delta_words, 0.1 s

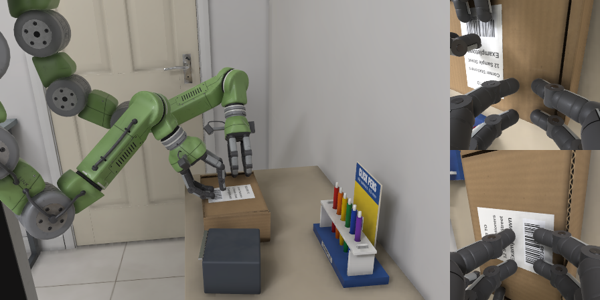R -40 438 900, 56 83 5, -82 56 -7, 17, tips 18 -17 147, 18 16 147, -18 16 147, -18 -17 147. L 28 437 989, 6 86 -51, -8 51 85, 11, tips 18 13 147, 18 -14 146, -18 -14 146, -18 14 147. Base. Camera 535, -1 35 94, 100 4 0

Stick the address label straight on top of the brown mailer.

R left 7 up 11 near 1 tipaway 0 open 4t500499500i500505501m500505500r500498500 L up 10 away 3 tipaway 0 open 5t500505501i500499500m500500500r500503501 B500500500
